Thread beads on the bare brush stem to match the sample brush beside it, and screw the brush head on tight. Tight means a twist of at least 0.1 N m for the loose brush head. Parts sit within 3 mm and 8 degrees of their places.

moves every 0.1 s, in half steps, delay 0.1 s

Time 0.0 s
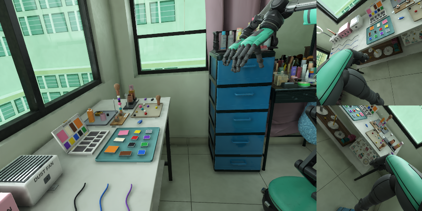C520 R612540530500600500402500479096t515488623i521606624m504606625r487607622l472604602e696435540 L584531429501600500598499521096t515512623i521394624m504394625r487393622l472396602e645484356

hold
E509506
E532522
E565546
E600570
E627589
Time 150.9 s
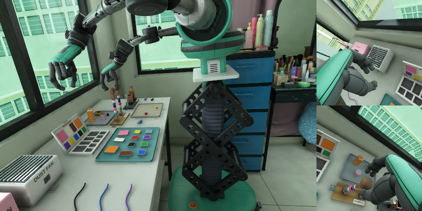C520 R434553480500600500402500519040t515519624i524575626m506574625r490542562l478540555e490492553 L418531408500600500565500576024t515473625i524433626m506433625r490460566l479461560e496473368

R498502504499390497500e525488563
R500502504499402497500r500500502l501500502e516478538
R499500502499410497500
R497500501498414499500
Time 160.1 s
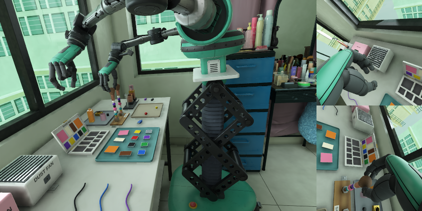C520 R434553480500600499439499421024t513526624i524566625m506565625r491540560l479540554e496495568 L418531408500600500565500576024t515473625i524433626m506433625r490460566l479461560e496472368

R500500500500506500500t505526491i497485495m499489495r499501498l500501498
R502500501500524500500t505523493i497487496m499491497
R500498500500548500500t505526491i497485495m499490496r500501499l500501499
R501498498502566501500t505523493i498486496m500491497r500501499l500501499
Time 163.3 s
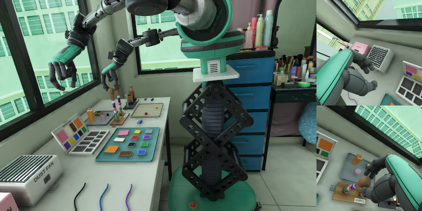C520 R435553480500600500406500534027t514525624i524568626m507567625r490543556l478542551e490497550 L418531408500600500565500576024t515473625i524433626m506433625r490460566l479461560e496472368

Rt501495500r500498506l501498505
Rt501497500r500499505l500498504
Rt501500501i499500500r500499507l501498506
R503484499t501495501i499505500m500506501
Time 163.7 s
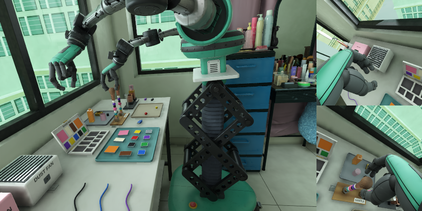C520 R435553480500600500406500534038t514520624i524574626m507573625r490541560l479540554e490497550 L418531408500600500565500576024t515473625i524433626m506433625r490460566l479461560e496472368

R506460497i500506499m500507500r500499504l501500504
R524440492t500495500i500505500r500500502l500500502
R550434483i500502500m500502500e496470500
R573446473e496476495
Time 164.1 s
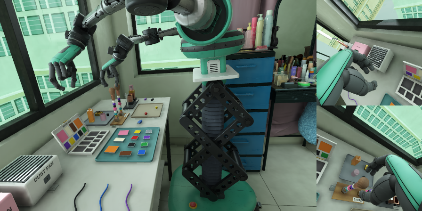C520 R437546479500600499406500534048t515515625i524579625m507579625r490540565l479539559e489494551 L418531408500600500565500576024t515473625i524433626m506433625r490460566l479461560e496472368

R589468468500500500500e496488486
R592484467e496496482
R584490470e494482481
R559494479e494476481
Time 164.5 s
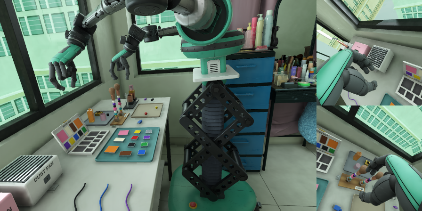C520 R453538473499600499406500534050t515514625i524579626m507579625r490540566l479539559e489491549 L418531408500600500565500576024t515473625i524433626m506433625r490460566l479461560e496472368

Re497482489
R505500498
hold
hold
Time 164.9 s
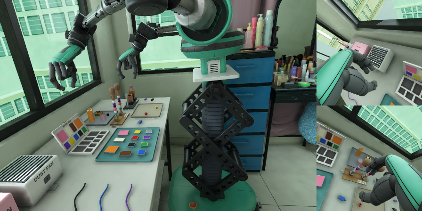C520 R461538471500600500406500534050t515514625i524579626m507579625r490540566l479539559e488488547 L418531408500600500565500576024t515473625i524433626m506433625r490460566l479461560e496473368

hold
hold
hold
hold
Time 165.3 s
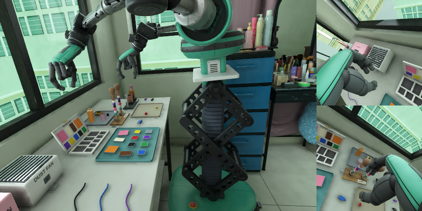C520 R461538471500600500406500534050t515514625i524579626m507579625r490540566l479539559e488488547 L418531408500600500565500576024t515473625i524433626m506433625r490460566l479461560e496473368

hold
hold
hold
hold
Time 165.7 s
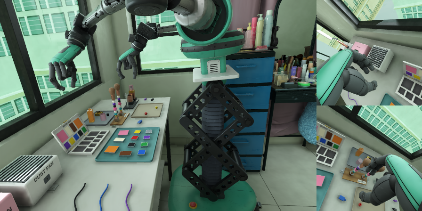C520 R461538471500600500406500534050t515514625i524579626m507579625r490540566l479539559e488488547 L418531408500600500565500576024t515473625i524433626m506433625r490460566l479461560e496473368

done
